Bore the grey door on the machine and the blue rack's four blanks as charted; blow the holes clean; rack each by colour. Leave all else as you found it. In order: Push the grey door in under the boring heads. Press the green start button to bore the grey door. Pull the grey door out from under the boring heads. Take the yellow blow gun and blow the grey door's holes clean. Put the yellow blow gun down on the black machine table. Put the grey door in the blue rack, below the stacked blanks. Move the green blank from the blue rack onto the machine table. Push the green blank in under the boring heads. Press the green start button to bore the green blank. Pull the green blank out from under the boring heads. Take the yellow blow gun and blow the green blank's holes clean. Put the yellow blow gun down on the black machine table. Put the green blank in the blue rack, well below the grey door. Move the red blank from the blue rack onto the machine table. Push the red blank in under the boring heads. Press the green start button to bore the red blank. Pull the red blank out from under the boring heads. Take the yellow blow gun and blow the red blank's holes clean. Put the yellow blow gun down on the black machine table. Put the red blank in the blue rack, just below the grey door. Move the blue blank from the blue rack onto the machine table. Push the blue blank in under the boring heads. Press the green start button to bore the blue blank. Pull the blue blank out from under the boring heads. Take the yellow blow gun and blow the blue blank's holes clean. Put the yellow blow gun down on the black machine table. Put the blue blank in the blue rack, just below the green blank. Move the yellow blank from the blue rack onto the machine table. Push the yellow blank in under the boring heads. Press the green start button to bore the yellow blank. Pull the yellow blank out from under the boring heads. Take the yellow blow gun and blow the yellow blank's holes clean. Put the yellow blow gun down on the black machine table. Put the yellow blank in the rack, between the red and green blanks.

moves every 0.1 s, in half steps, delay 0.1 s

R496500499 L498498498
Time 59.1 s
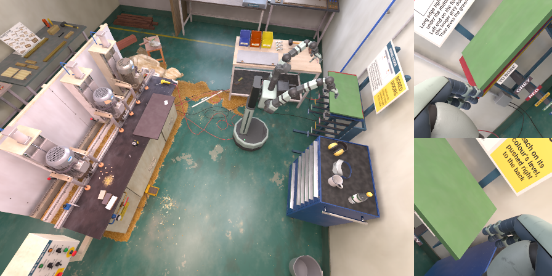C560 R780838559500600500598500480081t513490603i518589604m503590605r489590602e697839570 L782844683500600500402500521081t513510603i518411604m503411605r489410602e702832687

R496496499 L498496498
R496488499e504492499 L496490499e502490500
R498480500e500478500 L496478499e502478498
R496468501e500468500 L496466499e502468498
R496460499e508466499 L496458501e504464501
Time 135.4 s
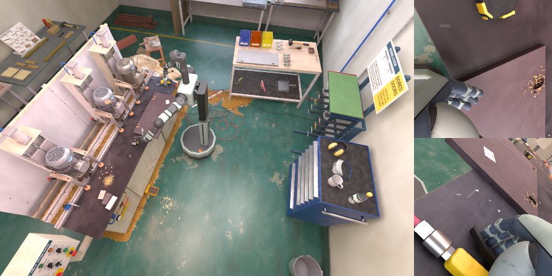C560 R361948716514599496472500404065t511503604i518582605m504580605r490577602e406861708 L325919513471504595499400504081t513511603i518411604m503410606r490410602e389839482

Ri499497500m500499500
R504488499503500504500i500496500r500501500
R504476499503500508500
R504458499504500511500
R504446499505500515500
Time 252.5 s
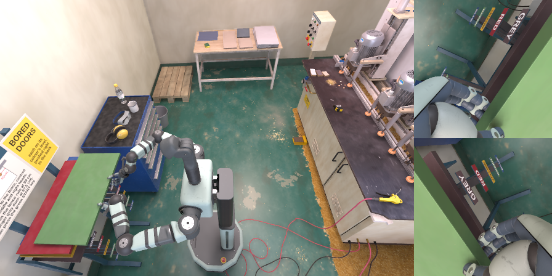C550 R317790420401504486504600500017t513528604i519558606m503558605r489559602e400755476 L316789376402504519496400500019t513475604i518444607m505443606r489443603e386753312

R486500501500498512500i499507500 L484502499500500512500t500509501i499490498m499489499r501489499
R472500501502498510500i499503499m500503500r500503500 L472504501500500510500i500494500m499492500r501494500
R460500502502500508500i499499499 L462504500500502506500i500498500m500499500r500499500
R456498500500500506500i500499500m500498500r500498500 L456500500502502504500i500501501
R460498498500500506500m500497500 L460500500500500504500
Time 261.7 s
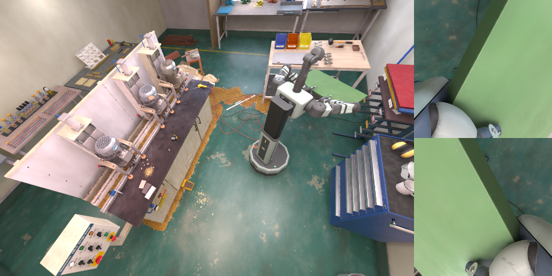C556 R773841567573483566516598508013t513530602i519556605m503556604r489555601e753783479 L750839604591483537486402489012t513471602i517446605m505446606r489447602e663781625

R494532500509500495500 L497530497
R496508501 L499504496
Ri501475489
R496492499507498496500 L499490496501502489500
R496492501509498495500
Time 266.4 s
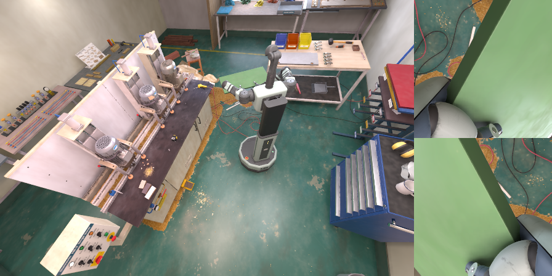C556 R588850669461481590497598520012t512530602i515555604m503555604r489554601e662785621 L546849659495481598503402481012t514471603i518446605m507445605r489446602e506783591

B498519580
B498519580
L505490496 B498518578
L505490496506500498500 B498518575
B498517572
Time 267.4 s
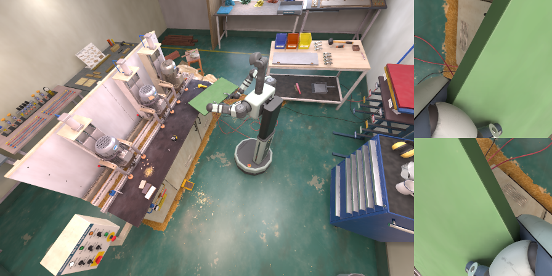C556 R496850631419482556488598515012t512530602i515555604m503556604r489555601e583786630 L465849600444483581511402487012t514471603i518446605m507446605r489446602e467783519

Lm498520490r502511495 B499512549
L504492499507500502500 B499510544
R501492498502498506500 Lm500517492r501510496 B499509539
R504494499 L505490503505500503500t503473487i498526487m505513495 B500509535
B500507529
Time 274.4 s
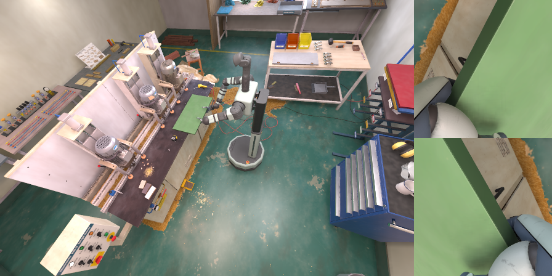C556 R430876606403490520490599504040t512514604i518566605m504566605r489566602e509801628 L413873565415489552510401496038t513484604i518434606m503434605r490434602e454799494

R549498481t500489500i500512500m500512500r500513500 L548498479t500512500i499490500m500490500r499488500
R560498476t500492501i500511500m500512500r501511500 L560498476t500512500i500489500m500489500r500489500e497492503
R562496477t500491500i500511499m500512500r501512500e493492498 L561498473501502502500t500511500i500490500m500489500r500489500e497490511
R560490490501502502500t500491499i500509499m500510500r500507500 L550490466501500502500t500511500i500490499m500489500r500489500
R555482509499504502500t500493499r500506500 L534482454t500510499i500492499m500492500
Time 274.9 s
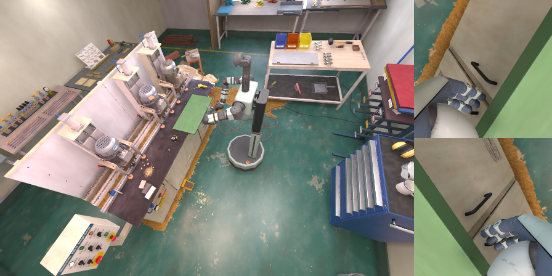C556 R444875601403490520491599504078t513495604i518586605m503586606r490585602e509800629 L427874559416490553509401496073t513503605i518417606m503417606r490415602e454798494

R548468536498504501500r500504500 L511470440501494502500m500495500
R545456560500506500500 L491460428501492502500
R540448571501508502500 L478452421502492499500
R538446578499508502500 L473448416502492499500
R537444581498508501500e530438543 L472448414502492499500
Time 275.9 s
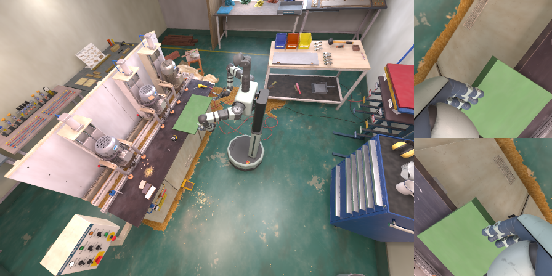C556 R465852635406489533490599504081t513490603i518587605m503590605r490590602e522773647 L418851519410489542510401496081t513511603i518412605m503411606r489410602e450771475

R509486516 L495488483
L500500494
hold
hold
hold
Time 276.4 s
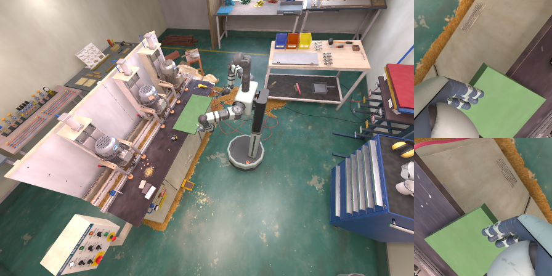C556 R467849638406490534490599504081t513490603i518587605m503590605r490590602e527770650 L417849516409489541510401496081t513511603i518412605m503411606r489410602e451768472

hold
L504500499
R502500499 L503502497
hold
R502500499
R504500499
hold
R501502498498500499500 L502502501499500496500
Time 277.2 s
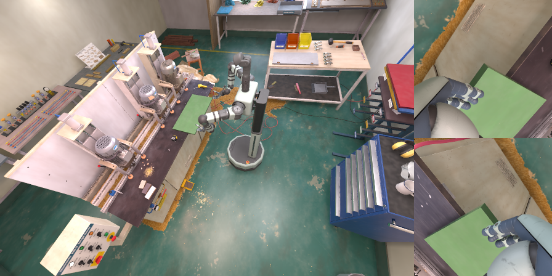C556 R467849638406490534490599504081t513490603i518587605m503590605r490590602e527770650 L417850516409489541510401496081t513511603i518412605m503411606r489410602e451768472

R498508499496502493500 L501506502498498492500
R493514498493502485500 L497512503495498485500e504470493
R491520497491500476500e499464496 L493518506491498478500e505462496
R489524499489502472500 L491522505488496472500e504470501
R488530502488504466500 L487526504486494469500e502478506
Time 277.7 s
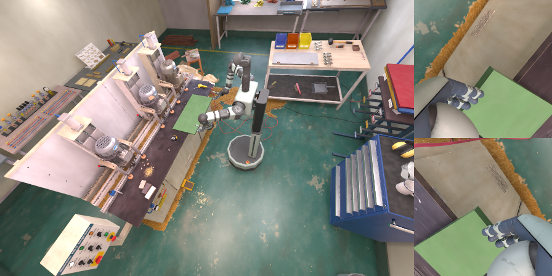C556 R465853638406501534501600499081t513490603i518587605m503590605r490590602e527765650 L416853517408501540499400500081t513511603i518412605m503411606r489410602e451763471

R484532503487504464500 L485528505486494467500e498486521
R483528505489504470500 L483526505487496470500
R481524508494502479500 L479522506489496478500
R480516508497500489500 L478516509
R474508510 L474508512499500496500
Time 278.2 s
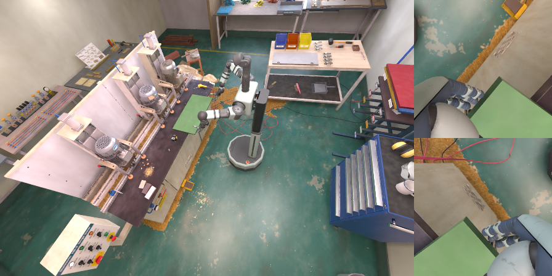C556 R460862639411529535527596489081t513490603i518587605m503590605r490590602e521762646 L411861519411529535473404510081t513511603i518412605m503410606r489410602e451760476

R469502514 L467502516
R458498519m500499500 L454498522
R447498524 L445500527m500502500
R443498527m500498500 L442500528m500502500
R445498527i500502499m500498500 L442498528m500502500
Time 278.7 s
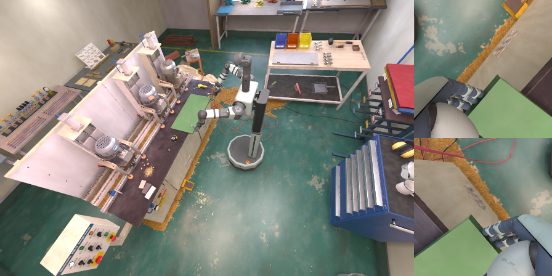C556 R450863643412531535529595488081t513490603i518588605m503591605r490590602e517764643 L401862524412532535470405511081t513511603i518412605m503409605r489410602e450762481

R447498526500502500500 L445498525i500498499m500502500
R447496526 L445498527
R447498526m500498501 L445498527m500502501
R447498524 L445498527m500502501
R449498524 L447498526i500497499m500502501
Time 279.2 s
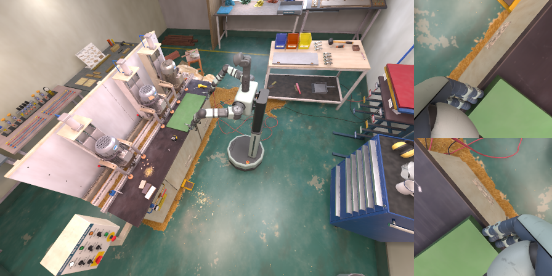C556 R434863651412531536529595488081t513490603i517588605m503590605r490590602e511768638 L385863531412532535470405511081t513511603i518412605m503410605r489410602e449767489

R458498521i501503499 L456498520
R467498516 L465498515
R474498510i501504498 L474498512i500499500
R480498508i500501500 L480498508i500501500
R483498507 L481498508
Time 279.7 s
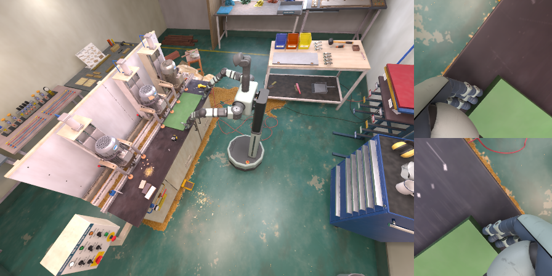C556 R424863656412531536529595488081t513490603i518589604m503590605r490590602e506774633 L374862537412532535471405511081t513511603i518410604m503410605r489410602e450774496

R483498507m500498500 L483498507
R487498504 L487498506
R490500503 L487500504m500504501
R492500502
Ri499499500m500496501 Li500501501m500506502
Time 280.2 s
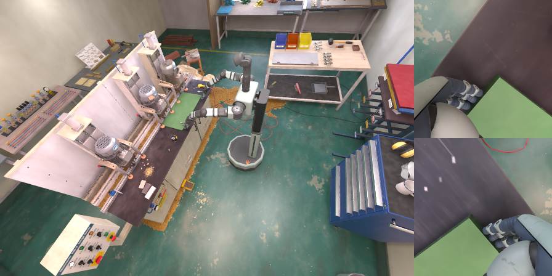C556 R420863658412532535529595488081t513490603i518590604m504591605r490590602e504777630 L371862538412533535470405512081t513511603i518410604m503408604r489410602e450777499

hold
Lm501507502
Rm500495502 L490500503502500506500t500494502i500506502r500502500
R498500499 L496500499t500490502i500509502m500508501r500505500
R503498497 L501498498t500488501i500512501m500511501r500508500
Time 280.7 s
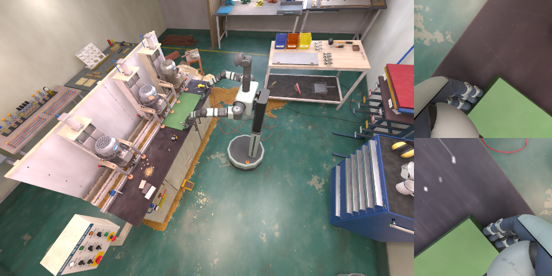C556 R420863658412532535530595488081t513489603i517589604m504591604r490590602e504778630 L371862538413533535469406512081t513510603i518411604m503408604r490410602e450778500

R517494493501500504500m499495501 L510494493t500488500i500512501m500513501r500510500
R530488487502500506500 L524486489502500506500t500491499i500513500m500513500r500510500e495470483
R544474480502498508500m499500500 L541472484503504510500t500497499i500506500m500512500r500511500
R554458478503494510500m500503499e530446531 L556458479505506511500t500497500i500504500m500505500r500505500
R560438471505492515500e542438535 L566438476508508514500i500503500m500505500r500504500
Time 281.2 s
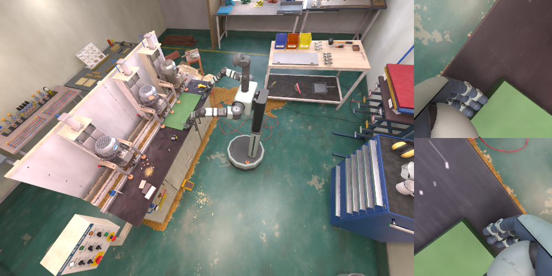C556 R425861655411529535527596489081t513489603i517589604m503586606r490590602e508771636 L375860536412530537472405511056t513494604i518426605m503424605r490425602e449770494

R561426465506490519500 L568428475510510518500t500495500m500501500
R561420465506488521500 L568422475510512520500t500487499i500506500m500502500
R561420465506488521500 L568422477510514520500t500499500i500501500
R557424468506488519500 L565426480510514518500t500504500m500502500
R552430470506488519500 L559432482509512516500i500498500
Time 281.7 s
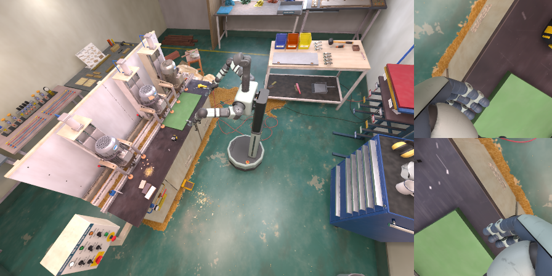C556 R440841647405511528511599496081t513490603i517589604m503589605r490590602e525754646 L393840530412511547490401504043t513486604i518431605m503428605r490429602e453752475

R539448476504492513500 L543448485506508513500
R526466484503494510500 L528466489504504507500t500501500
R510482493 L513484496501502504500
R504496499
hold
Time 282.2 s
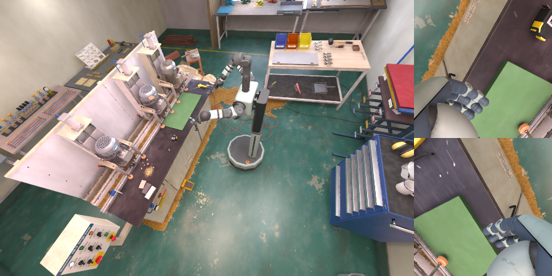C556 R449828641402500521500600500081t513490603i517589604m503589605r490590602e537749651 L403828527415500552500400500050t513492604i518430605m503429605r490429602e458746463

hold
hold
hold
hold
hold
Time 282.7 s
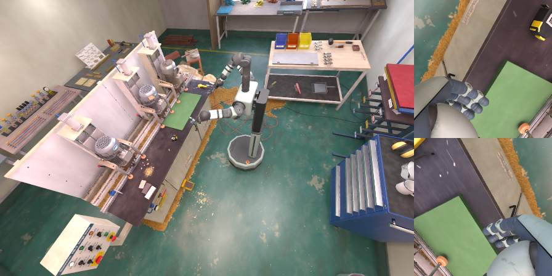C556 R449828641402500521500600499081t513490603i517589604m503589605r490590602e538749651 L403828527415500553500400500050t513492604i518430605m503429605r490429602e458746463

hold
hold
hold
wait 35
B500503500
B500507500
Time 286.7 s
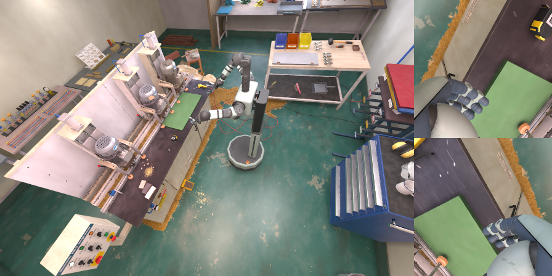C556 R449828641402500521500600499081t513490603i517589604m503589605r490590602e538749651 L403828527415500553500400500050t513492604i518430605m503429605r490429602e458746463

B501512500
B501516500
B501521500
B501526500
B501530500
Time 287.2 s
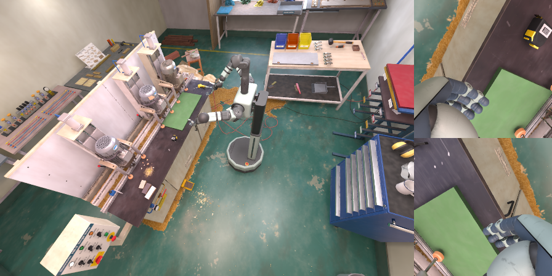C556 R446828634402500521500600499081t513490603i517589604m503589605r490590602e535749645 L400828520415500553500400500050t513492604i518430605m503429605r490429602e455746457

B501533501
B501538501
B502541500
B502545500
B502549501
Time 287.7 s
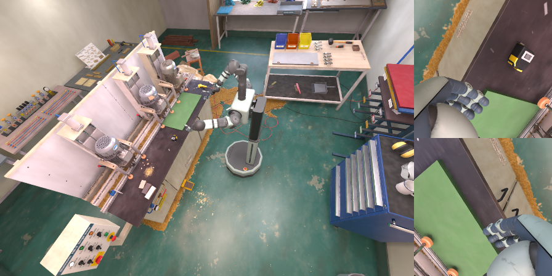C556 R438828615402500521500600499081t513490603i517589604m503589605r490590602e527749627 L391828501415500552500400500050t513492604i518430605m503429605r490429602e447746439

B502552501
B502555501
B502558500
B502560500
B503562501
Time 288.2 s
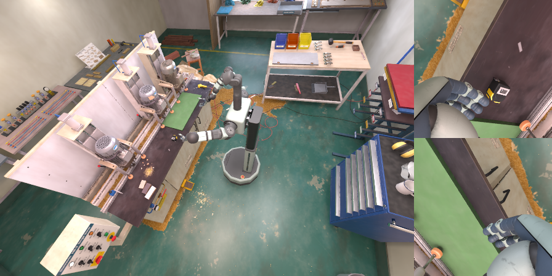C556 R425828587402500521500600499081t513490603i517589604m503589605r490590602e514749600 L379828473415500552500400500050t513492604i518430605m503429605r490429602e436746412

B503564501
B503567500
B502567500
B503570501
B503570501
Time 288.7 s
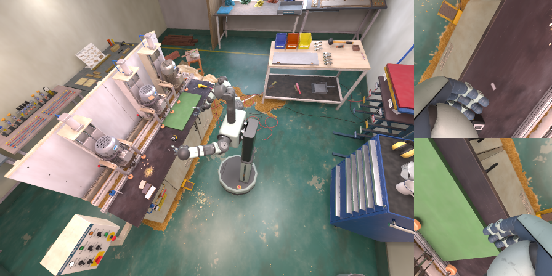C556 R410828554402500520500600499081t513490603i517589604m503589605r490590602e500749568 L364828440415500552500400500050t513492604i518430605m503429605r490429602e421746379

B503569501
B502570501
B503570501
B503569501
R502498499 B503569500
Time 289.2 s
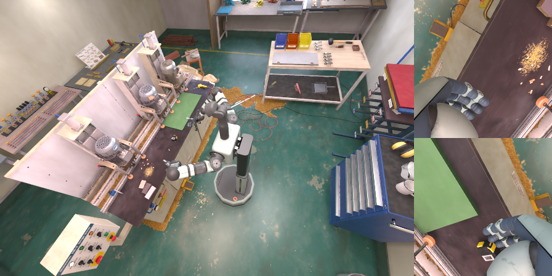C556 R395828521402500520500600499081t513490603i517589604m503589605r490590602e484749532 L350828407414500552500400500050t513492604i518430605m503429605r490429602e406746344

B502567500
B502567501
B503564501
B503562501
B502561500
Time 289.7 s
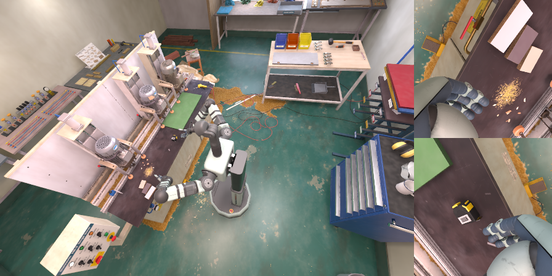C556 R379828484402500520500600500081t513490603i517589604m503589605r490590602e468749498 L334828369414500552500400500050t513492604i518430605m503429605r490429602e391746309

B502558500
B502556500
B502552501
B502549501
B503546500
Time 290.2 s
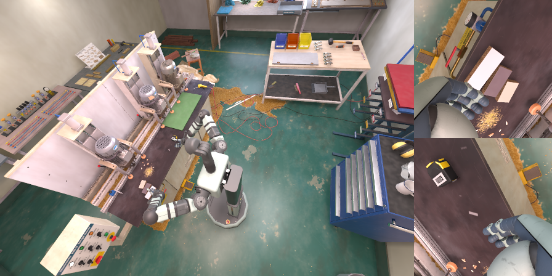C556 R367827456402500519499600499081t513490603i517589604m503589605r490590602e456749469 L323827341414500551500400500050t513492604i518430605m503429605r490429602e379746280

B503542500
B502538500
B502534501
B501530500
B500525500
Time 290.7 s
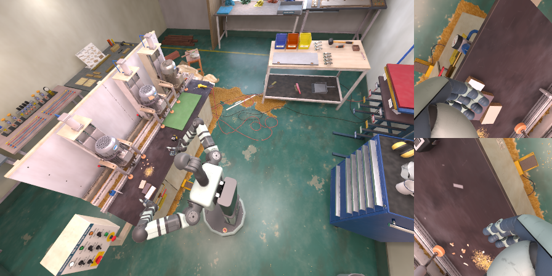C556 R356828435402500519500600500081t513490603i517589604m503589605r490590602e446749449 L312829321414500551499400500050t513492604i518430605m503429605r490429602e369746260

B500521500
B500516501
B500512501
B500508500
hold
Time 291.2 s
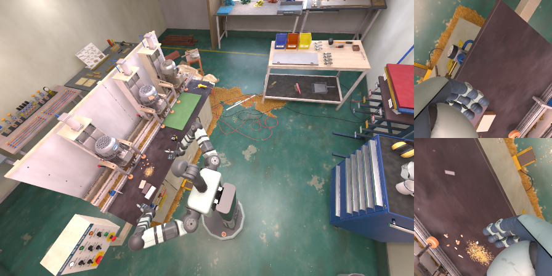C556 R353828427402500519500600500081t513490603i517589604m503589605r490590602e442749439 L309828312414500551500400500050t513492604i518430605m503429605r490429602e366746250

hold
hold
hold
hold
hold
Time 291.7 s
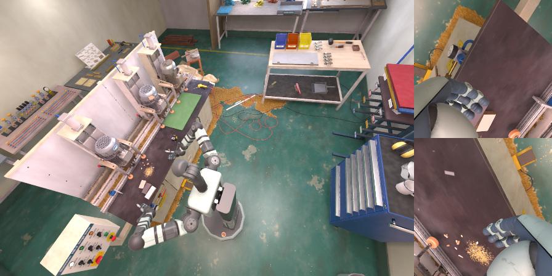C556 R354828427402500519500600499081t513490603i517589604m503589605r490590602e442749438 L309828312414500551500400500050t513492604i518430605m503429605r490429602e365746249

hold
hold
hold
hold
L493498485500498500500t500497500i500502500m500502500r500502500
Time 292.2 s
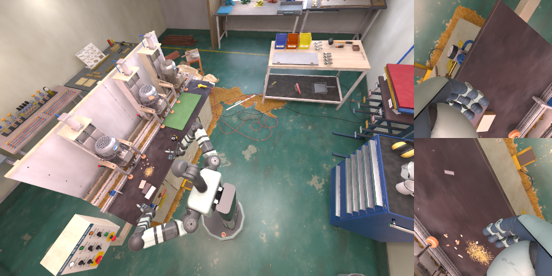C556 R354828427402500519500600499081t513490603i517589604m503589605r490590602e442749438 L309828312414500551500400500050t513492604i518430605m503429605r490429602e365746249

L484498467501494502500t500494500i500505500m500505500r500505500
L471496444501488504500i500505500m500505500r500505500
L457494425501484504500t500495500i500505500m500505500r500505500
L449494413501482504500t500496500i500505500m500505500r500505500
L447494405501480504500t500496500i500505500m500505500r500505500
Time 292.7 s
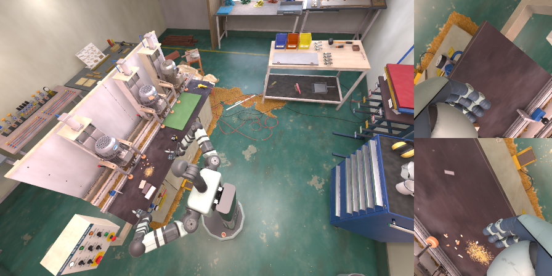C556 R354828427402500519500600499081t513490603i517589604m503589605r490590602e442749438 L303827301410498544502400500039t513486604i518435605m503435605r490434602e367747243

L447492405501480504500t500496500i500505500m500505500r500505500
L444492404501480504500t500496500i500505500m500505500r500505500
L444492404501478504500t500496500i500505500m500505500r500505500
L447494405502478506500t500496500i500505500m500505500r500505500
L448494411502480506500t500496500i500505500m500505500r500505500e497514497
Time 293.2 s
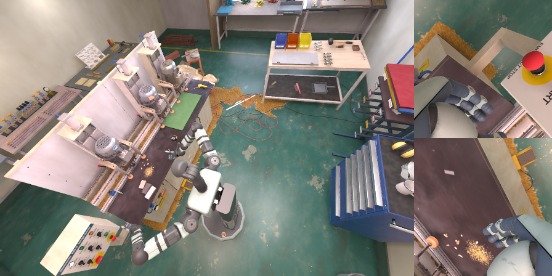C556 R354828426402500519500600499081t513490603i517589604m503589605r490590602e442749438 L286825274404495526505400499026t513481604i518443605m503442605r490442602e372750234

L453494420501482504500t500496500i500505500m500505500r500505500
L466494441501488502500t500496500i500505500m500505500r500505500
L480496462501492502500t500496500i500505500m500505500r500505500
L492496481t500496500i500505500m500505500r500505500
L500496494t499495500i500506500m500505500r500505500
